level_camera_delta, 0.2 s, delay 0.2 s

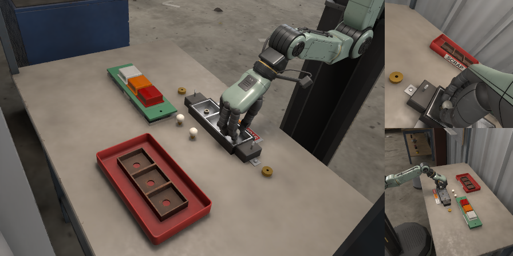R 178 554 642, 0 100 0, -83 0 -56, 14, tips 20 39 149, 31 71 150, 8 72 150, -13 49 71. Base. Camera 597, 7 65 75, 99 -10 0

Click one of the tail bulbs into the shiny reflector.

R499499499500500500501t500499500i500500500m500501500r500500500 B500500500
